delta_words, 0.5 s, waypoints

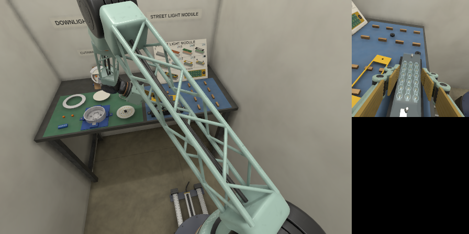R -73 684 737, 80 58 16, 20 0 -98, 58. Camera 755, 0 74 67, 100 0 0

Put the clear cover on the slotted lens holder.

R open 16
